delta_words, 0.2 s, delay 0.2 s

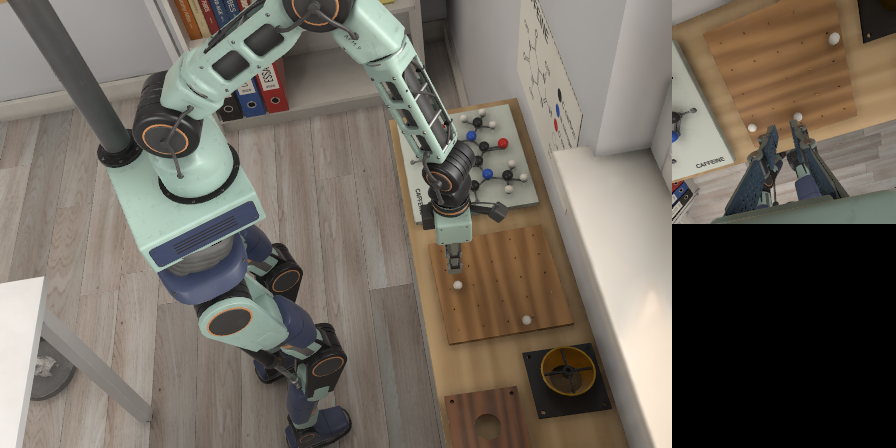R 31 1187 722, 0 100 0, 4 0 -100, 24. Base. Camera 1260, -13 81 57, 99 16 0

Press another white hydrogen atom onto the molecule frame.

R right 3 down 14 near 28 ccw 3 B500500500
